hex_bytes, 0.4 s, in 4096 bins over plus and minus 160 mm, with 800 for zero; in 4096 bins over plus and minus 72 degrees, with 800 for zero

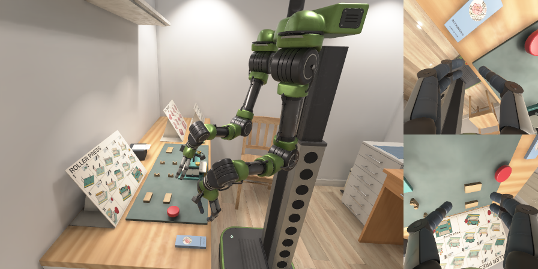R -88 528 811, -36 88 -31, 10 -30 -95, 69, tips 0 -44 146, 12 43 147, -12 43 147. L 38 579 608, 0 100 0, -73 0 68, 29, tips 0 23 146, 12 -22 147, -12 -22 147. Base. Camera 1510, 1 37 93, 100 -3 0

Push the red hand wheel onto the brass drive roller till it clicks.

7949F097D81A9573BC732800800800800800800800800800800800800800800800C62800800800800800800800800800800800800
